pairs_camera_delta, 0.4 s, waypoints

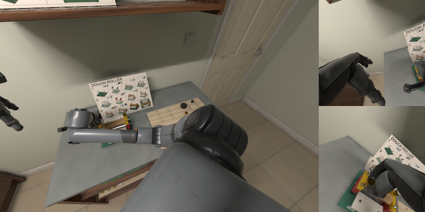R -370 113 635, 1 68 73, -36 -68 64, 15, tips 16 32 123, 25 65 124, 6 63 124, -13 42 57. L -476 37 348, 0 68 73, 80 44 -41, 96, tips 17 13 122, 29 -106 123, 6 -107 125, -18 -107 121. Base. Head -53 47. Camera 710, 0 -68 -73

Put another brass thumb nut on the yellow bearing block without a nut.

R: position x=-7 y=+11 z=+10 rotation rx=-0.2 ry=-0.7 rz=+0.2 grip=-14 thumb thumb_x=+3 thumb_y=+25 thumb_z=-9 index index_x=-1 index_y=-15 index_z=-5 middle middle_x=+0 middle_y=-11 middle_z=-5 ring ring_x=+0 ring_y=-1 ring_z=+1 | L: position x=+1 y=+0 z=+0 | base forward=+0 left=+0 turn_left=+0.0
